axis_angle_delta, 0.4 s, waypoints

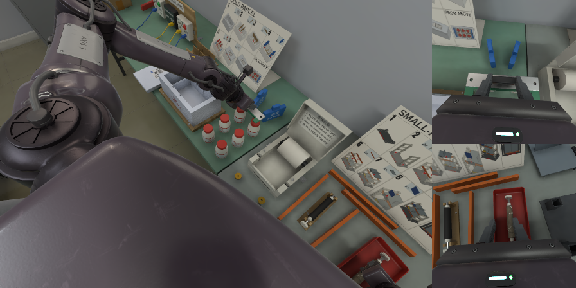R 369 -328 114, 56 -16 -81, -31 -95 -3, 38. L 583 299 167, 63 -14 -76, -21 -98 0, 49. Base. Camera 103 44 767, 36 33 -87, 67 -75 0

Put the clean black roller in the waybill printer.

right position: 5.4 10.9 1.2; rotation: 0.74 0.58 0.34 27.7
left position: 0.1 0.0 0.0; rotation: 0.27 0.94 -0.18 0.1; gripper: 4.0
base: 0.0 0.0 0.0
